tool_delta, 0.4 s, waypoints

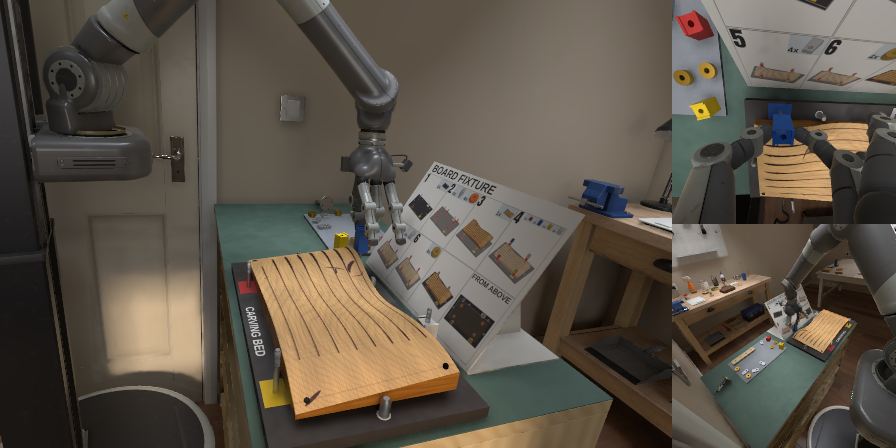R 90 280 845, 2 100 -8, 32 -8 -94, 26, tips 0 -27 176, 30 111 168, 0 22 178, -30 111 167. Base. Camera 407, 3 32 95, 100 -9 0

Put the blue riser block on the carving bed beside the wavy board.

R500498530500500500485t500503499i500500500m500495499 B500500500
